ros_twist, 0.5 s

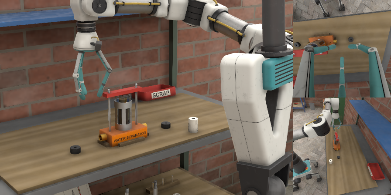R 621 22 200, 0 0 -100, 75 66 0, 50, tips 0 -31 199, 27 16 200, -27 15 200. Base. Camera -491 1066 637, 61 -74 -29, -77 -64 -1

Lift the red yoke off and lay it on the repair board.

twist: {linear: {x: -0.038, y: -0.200, z: 0.001}, angular: {x: -0.01, y: 0.01, z: -1.41}}
gripper: {position: 0.050}
thumb: {thumb_x: 0.000, thumb_y: 0.000, thumb_z: 0.000}
index: {index_x: 0.000, index_y: 0.000, index_z: 0.000}
middle: {middle_x: 0.000, middle_y: 0.000, middle_z: 0.000}
cmd_vel: {linear: {x: 0.000, y: 0.000}, angular: {z: 0.000}}
